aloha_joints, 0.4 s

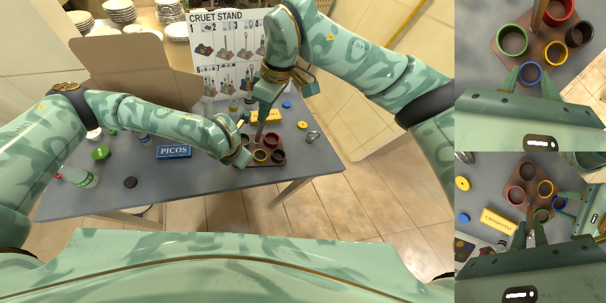R joints 87 25 -71 103 -146 134 148, 463 -88 148, 0 0 -100, -84 54 0, 16. L joints 84 19 -97 121 76 -90 89, 389 -30 37, 31 -29 -91, -70 -71 -1, 44. Torso joints 310. Base. Camera 145 3 469, 51 2 -86, 4 -100 0
[1.465, 0.330, -1.699, 2.120, 1.329, -1.566, 1.559, 0.40, 1.522, 0.441, -1.242, 1.793, -2.556, 2.334, 2.583, 0.14, 0.310, 0.000, 0.000, 0.000]

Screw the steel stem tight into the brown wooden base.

[1.466, 0.331, -1.699, 2.120, 1.335, -1.567, 1.560, 0.31, 1.571, 0.457, -1.308, 1.790, -2.457, 2.242, 2.229, 0.25, 0.310, 0.000, 0.000, 0.000]
